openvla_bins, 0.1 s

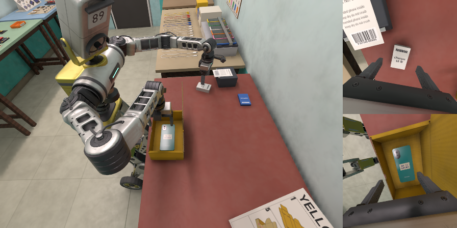R -49 43 753, 7 64 77, 100 -2 -7, 89. L 210 -224 1003, 6 64 77, -43 71 -56, 90. Base. Camera 731, -7 -64 -77

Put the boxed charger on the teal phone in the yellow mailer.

128 128 128 128 128 128 207 128 131 132 128 128 128 208 128 128 128
